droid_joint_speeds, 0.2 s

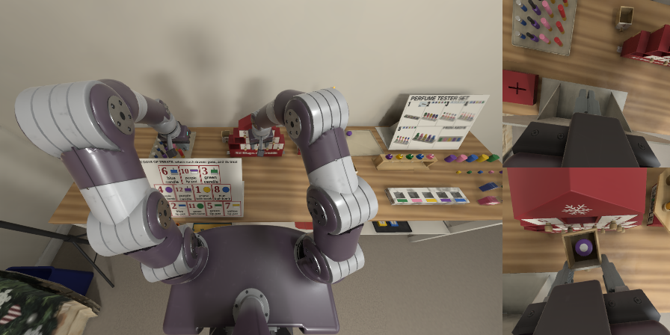R joints -21 27 17 93 -13 28 23, 519 -37 197, 30 1 -95, 15 -99 4, 52. L joints 14 11 13 109 8 32 -19, 459 270 261, 26 -1 -97, 1 -100 1, 4. Torso joints 727. Base. Head 0 57. Camera 13 1 789, 54 0 -84, 0 -100 0

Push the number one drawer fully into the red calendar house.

[-0.13, -0.14, 0.19, 0.10, -0.78, -0.24, 0.80, 0.56, 0.00, 0.00, 0.00, 0.00, 0.00, 0.00, 0.00, 0.93, 0.000, 0.000, 0.000, 0.00, 0.00, 0.00]
